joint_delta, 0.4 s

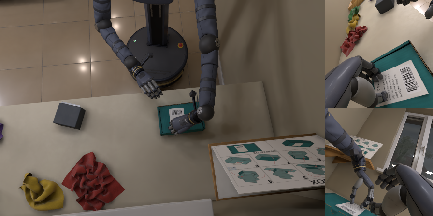R joints 21 9 -40 93 32 0 -3, 585 97 160, 63 67 -39, 38 18 91, 40, tips 15 19 124, 21 75 125, 4 74 125, -12 75 122, -27 76 109. L joints 71 16 -39 26 76 -76 -69, 715 208 91, 0 0 -100, -40 92 0, 28, tips 15 -25 125, 21 -68 125, 4 -68 125, -13 -69 122, -27 -71 109. Torso joints 709. Base. Camera 937 152 1279, -24 -3 -97, -11 99 0

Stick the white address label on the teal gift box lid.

R523579494525534513540500t500500500i500500500m500500500r500500500l500499500 L402589508779493472653499t500500500i500500500m500500500r500500500l500500500 B500500500
